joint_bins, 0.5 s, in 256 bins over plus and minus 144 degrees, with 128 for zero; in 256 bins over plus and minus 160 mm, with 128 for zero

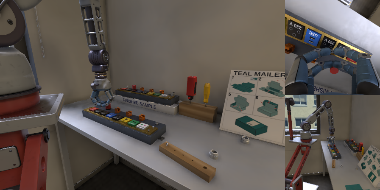R joints 44 42 130 -2 8 -98, 513 -285 81, 0 0 -100, 56 83 0, 5, tips 18 -10 130, 18 11 130, -18 6 129, -18 -7 129. Torso joints 513. Camera -221 -188 324, 88 -39 -25, -41 -91 -1

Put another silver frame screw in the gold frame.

117 132 119 128 133 116 0 128 128 128 128 128 128 128 128 128 128 128 128 128
